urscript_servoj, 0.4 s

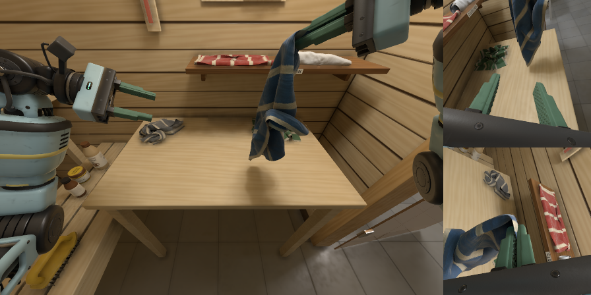R joints 110 31 -22 108 -105 95 -48, 545 -147 1230, 60 63 -49, 63 0 78, 3. L joints 83 28 -6 102 -87 94 -59, 550 177 1097, 23 -88 -40, -86 0 -50, 50. Torso joints 355. Base. Head 0 42. Camera 216 0 1263, 74 0 -67, 0 -100 0
servoj([1.9157, 0.5332, -0.3901, 1.8850, -1.8315, 1.6500, -0.8349]) # right
rq_move(249) # right
servoj([1.4561, 0.4873, -0.1066, 1.7730, -1.5238, 1.6373, -1.0221]) # left
rq_move(140) # left
set_torso([0.355])
set_base([0.000, 0.000, 0.0000])
set_head([-0.0016, 0.7324])

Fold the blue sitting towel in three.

servoj([2.0906, 0.4016, -0.4533, 1.7580, -1.9087, 1.6175, -0.8417]) # right
rq_move(255) # right
servoj([1.4517, 0.4723, -0.0913, 1.7739, -1.5360, 1.6532, -1.0226]) # left
set_head([-0.0036, 0.7321])
